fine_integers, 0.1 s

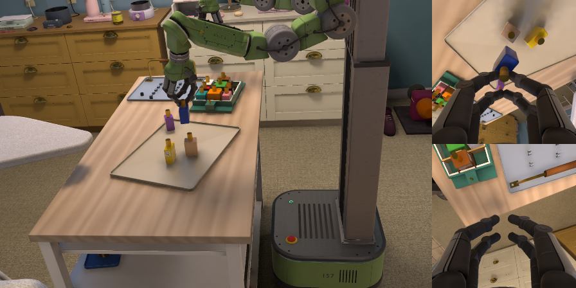R 483 -401 206, 0 0 -100, 94 -34 -1, 14, tips 18 -15 146, 18 15 147, -18 15 146, -18 -15 146. L 494 242 179, 17 -19 -97, 76 65 0, 11, tips 18 13 146, 18 -14 146, -18 -6 143, -18 5 143. Base. Camera 136 1559 768, 17 -85 -49, -99 -14 -9
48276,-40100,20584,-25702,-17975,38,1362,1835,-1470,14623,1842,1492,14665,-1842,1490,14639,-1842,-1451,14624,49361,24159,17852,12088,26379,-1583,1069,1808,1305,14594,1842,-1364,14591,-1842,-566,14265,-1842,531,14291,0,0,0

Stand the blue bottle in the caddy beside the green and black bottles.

48267,-40126,20567,-25690,-17971,18,1368,1835,-1441,14638,1842,1505,14689,-1842,1447,14650,-1842,-1460,14620,49714,18482,18598,12673,26136,-1660,0,1816,-70,13991,1842,745,13656,-1842,679,13634,-1842,-735,13678,1,0,-2
